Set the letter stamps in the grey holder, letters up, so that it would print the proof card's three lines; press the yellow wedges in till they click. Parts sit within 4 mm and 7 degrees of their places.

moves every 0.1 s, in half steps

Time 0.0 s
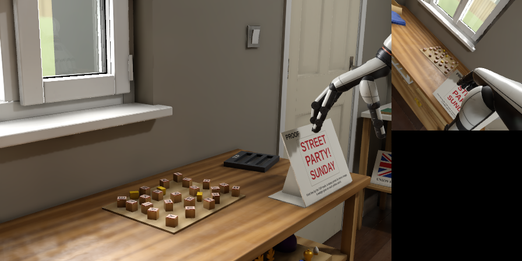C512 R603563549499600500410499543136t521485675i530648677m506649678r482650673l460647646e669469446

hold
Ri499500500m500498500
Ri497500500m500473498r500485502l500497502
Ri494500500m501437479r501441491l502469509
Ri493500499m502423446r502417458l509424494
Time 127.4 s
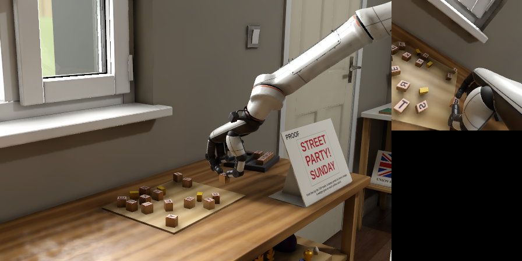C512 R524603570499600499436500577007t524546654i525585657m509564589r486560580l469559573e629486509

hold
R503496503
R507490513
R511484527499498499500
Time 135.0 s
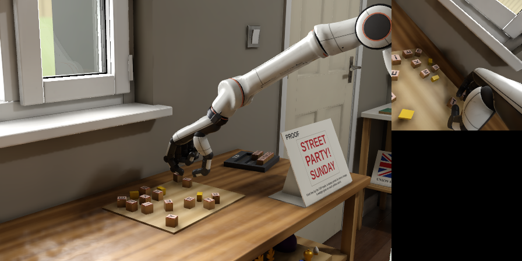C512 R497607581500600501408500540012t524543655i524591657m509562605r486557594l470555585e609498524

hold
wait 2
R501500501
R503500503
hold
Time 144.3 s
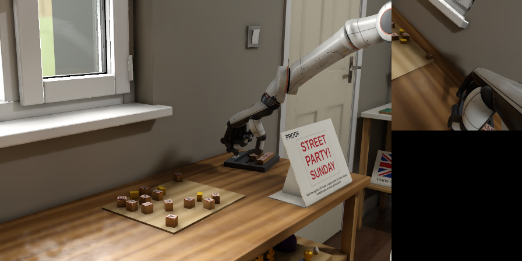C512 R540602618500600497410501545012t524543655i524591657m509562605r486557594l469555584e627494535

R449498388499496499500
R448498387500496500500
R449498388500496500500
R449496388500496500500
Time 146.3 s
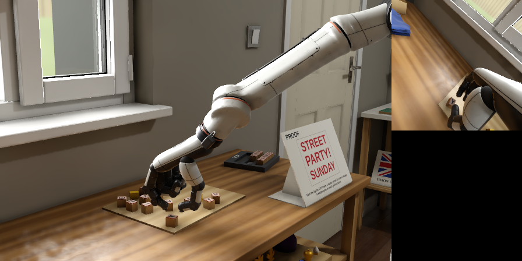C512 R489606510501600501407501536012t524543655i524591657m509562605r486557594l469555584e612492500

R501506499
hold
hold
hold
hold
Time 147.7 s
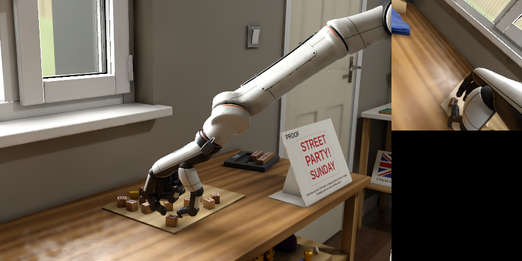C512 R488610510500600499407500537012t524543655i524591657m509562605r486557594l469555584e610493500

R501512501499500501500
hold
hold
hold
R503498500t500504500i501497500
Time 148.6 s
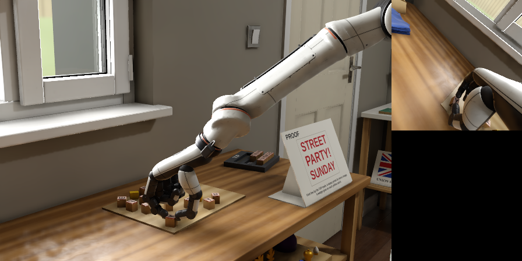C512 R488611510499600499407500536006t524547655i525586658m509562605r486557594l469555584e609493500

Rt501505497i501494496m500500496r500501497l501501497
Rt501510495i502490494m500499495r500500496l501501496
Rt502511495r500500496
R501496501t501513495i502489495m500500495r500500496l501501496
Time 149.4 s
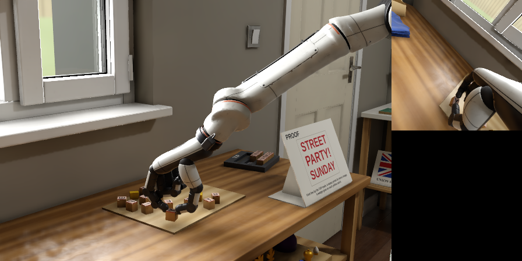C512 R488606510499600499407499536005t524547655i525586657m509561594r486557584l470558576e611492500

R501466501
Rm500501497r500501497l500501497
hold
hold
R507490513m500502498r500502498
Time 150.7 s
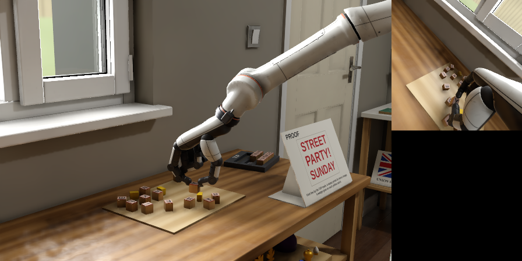C512 R502600539502600497408503538007t524547655i525586657m509564589r486561579l469559572e622488508

R551498606498504496500
R551498606500502494500
R551498603501502496500
R551498603500502497500
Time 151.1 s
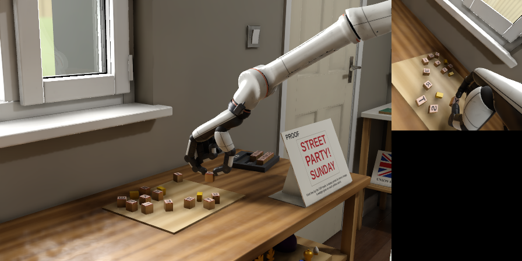C512 R514600565504600496409505540007t524547655i525586657m509564589r486561579l469559572e624488514

R552498605498504496500
R551500603500504494500
R552500605
R551498603500502497500
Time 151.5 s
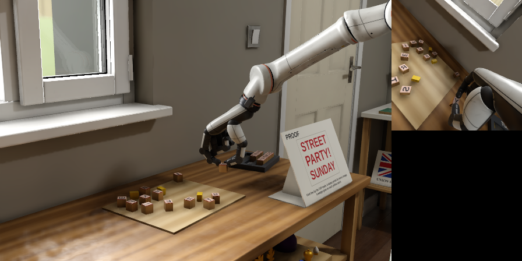C512 R525600587506600494409508542007t524547655i525586657m509564589r486561579l469559572e625490522

R551498603498504496500
R548498601
R551498603501502496500
R551498603501502496500t502513493i502489495
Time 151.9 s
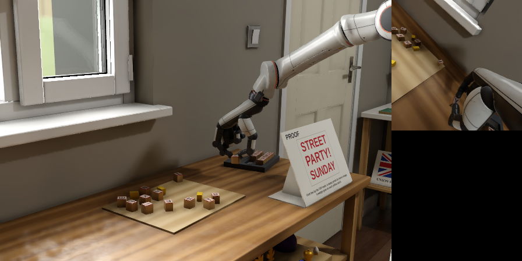C512 R536600610509599493410511543007t524547655i525586657m509564589r486561579l469559572e624494532

R549498602500502497500
R549500602500504497500
R549502599500504497500
R543504585500502497500
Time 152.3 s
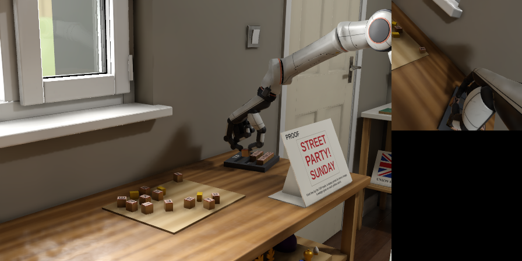C512 R547600633511599491412514545007t525547655i526586657m509564589r486561579l469559572e623501545

R533508564
R518510539
R510512518
R504506504
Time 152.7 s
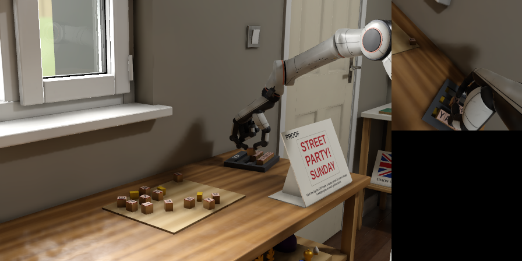C512 R552603643511599491412514545007t525547655i526586657m509564589r486561579l469559572e623506551

hold
hold
hold
hold
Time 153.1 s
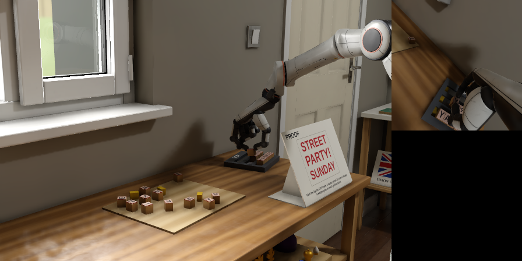C512 R552603643511599492412514545007t525547655i526586657m509564589r486561579l469559572e623506551

R498498496
hold
hold
hold
R506500497500502500500
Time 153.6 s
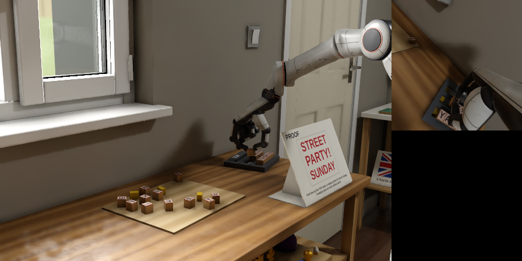C512 R552603643511599492412514545007t525547655i526586657m509564589r486561579l469559572e623505551

R506502497499502499500
R504508498
R501514499
R503516497
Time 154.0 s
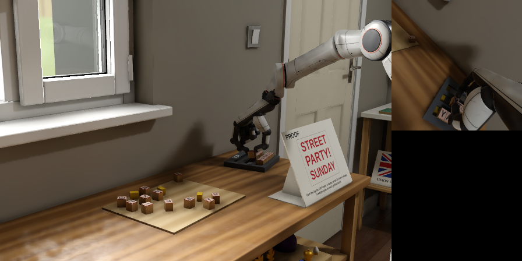C512 R552605643512599491412515546007t525547655i526586657m509564589r486561579l469559572e623506552

R501512499
R499508501
R496504502500500503500
R499502499503500508500
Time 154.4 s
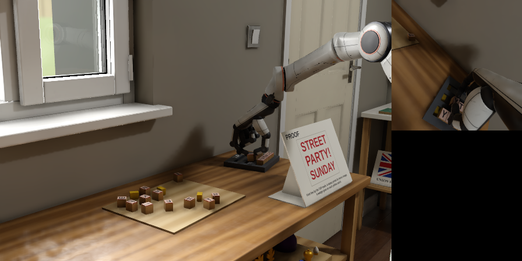C512 R552608643511599490412514546007t525547655i526586657m509564589r486561579l469559572e623507552

R507502498507500513500
R510504498509500514500
R510504501507500513500
R508502500503502508500
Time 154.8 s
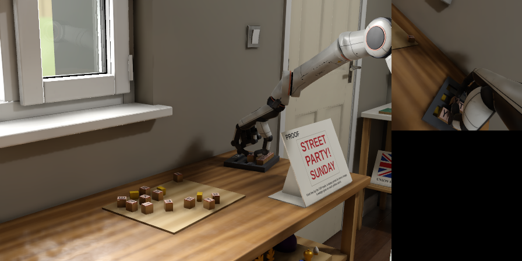C512 R552609643503600495411505546007t525547654i526586657m509564589r486561579l469559572e626504550

hold
R503498497500500500500
hold
Rt500509496i501491496
Rt500503499i500497499
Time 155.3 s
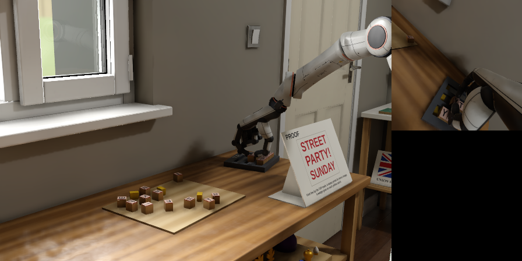C512 R553609644501600496411502546007t525547654i526586657m509564589r486561579l469559572e626504550

Rt500499500i500501500
Rt500498500
R501498499i500502500
Rm500499502r500499501l500499501
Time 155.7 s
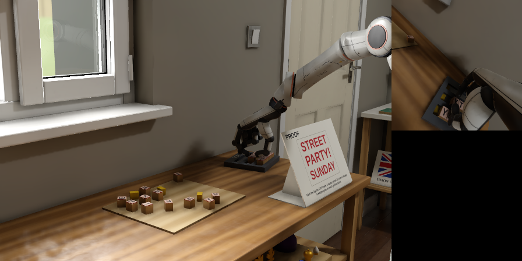C512 R553609644501600496411502546009t525546655i525587657m509564589r486561579l469559572e626504550

R501496499m500499507r500499502l500499502
R498486496m500497510r500497509l501497507
R495474490m500498510r500498506
R481468468500502500500m500500508l502497505
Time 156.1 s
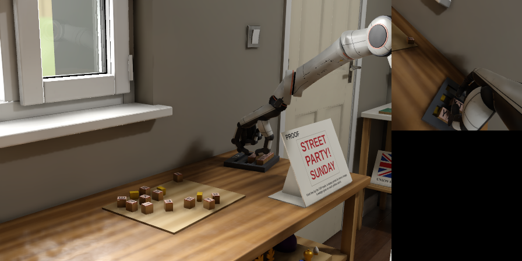C512 R552607643501600496411502546008t525545655i525588657m509561599r486558586l469556578e627503549

R465472444500504500500m500501506r500498505l501498504
R446480421503506500500l501500502
R435488405503508500500l501500502
R431494396501508499500r500500503l500501502
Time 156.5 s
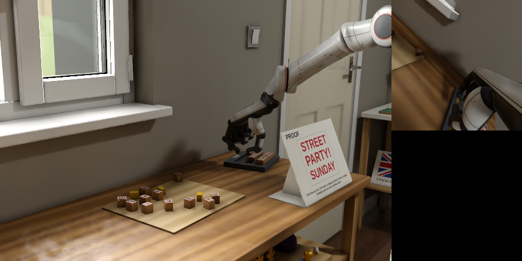C512 R541603628500600497414502551009t525545655i525589657m509562605r486556591l470555582e625496539

R431496396500508500500r500501502
R429498394500508500500r500501502l500501502
R431498396501508501500
R431498399501508501500
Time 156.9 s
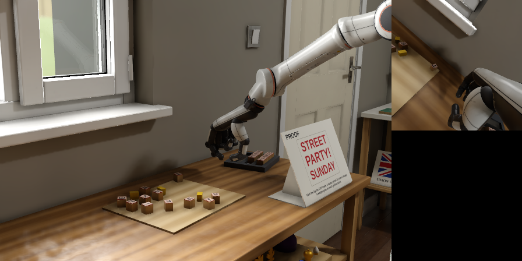C512 R526603605500600498417502556009t525545655i525589657m509562605r486557594l470555584e622492527

R429498397500508500500
R428498396500508500500
R429498397501510501500
R432496400501510501500
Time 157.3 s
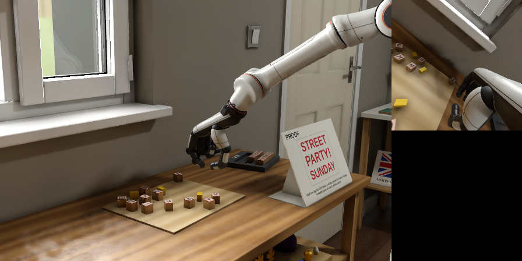C512 R512603586501600499421501561009t525545655i525589657m509562605r486557594l470555584e618492519

R431498399499510501500
R431498399499508501500
R432500400500508500500
R432498400501508501500
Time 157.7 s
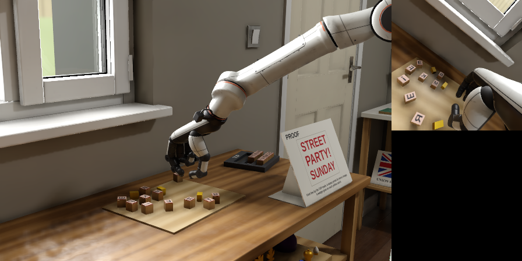C512 R495602561500600499426501567009t525545655i525589657m509562605r486557594l470555584e611494513

R429500397501508501500
R431500399501508501500
R434502404500506500500
R446508418500504500500
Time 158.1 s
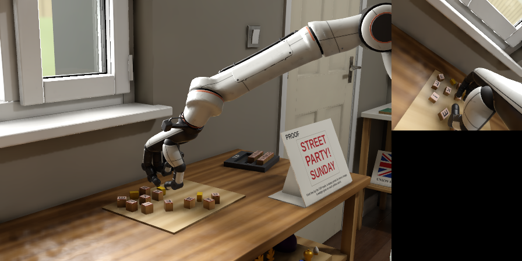C512 R481603542500600500430500571009t525545655i525589657m509562605r486557594l470555584e600499505

R459512436499504501500
R476516464
R490516485
R498510496
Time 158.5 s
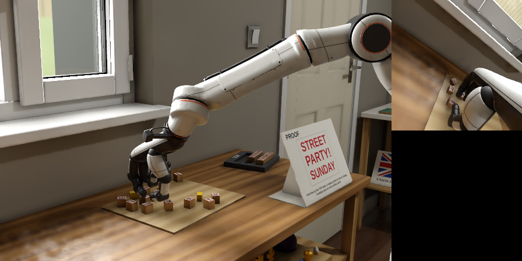C512 R473607529501600500432500573009t525545655i525589657m509562605r486557594l470555584e594504502

hold
hold
hold
hold
R503498503
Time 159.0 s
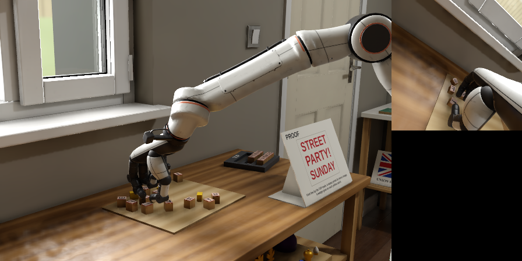C512 R472607529500600500432500573009t525545655i525589657m509562605r486557594l470555584e594504502

R503498506
hold
hold
hold
R500506500500502500500
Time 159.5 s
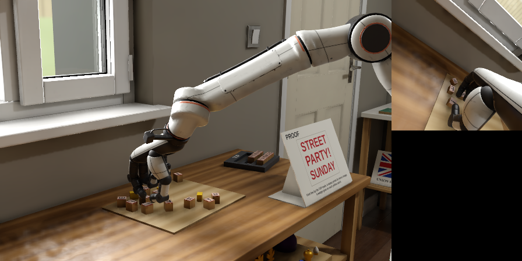C512 R473607530500600500432500573009t525545655i525589657m509562605r486557594l470555584e594503502

R497514500499504501500
R497518500
R500514500
hold
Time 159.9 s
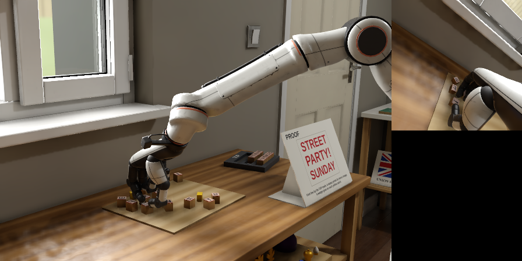C512 R472611530500600499433500574009t525545655i525589657m509562605r486557594l470555584e593505502

hold
hold
Rt500503500i500496499
Rt500505500i500494499
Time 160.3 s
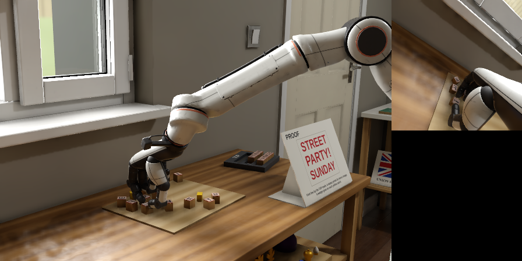C512 R472611530500600499433500574006t525547655i525587657m509562605r486557594l470555584e593505502

hold
Rt500503500i501495500
Rt500500499i500498499
Rt500504497i501494497m500500497r500500497l501500498
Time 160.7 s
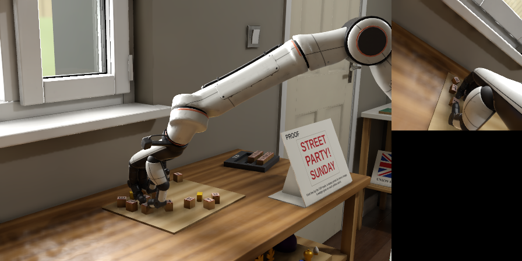C512 R472611530500600499433500574003t525548655i525583657m509562605r486557594l470555584e593505502

Rt501509495i502491495m500499495r500500496l501501496
Rt501511495i502490495r500500496
Rt501513495i502489495m500500495r500500496l501501496
R503488500m500500495r500500496l501501497
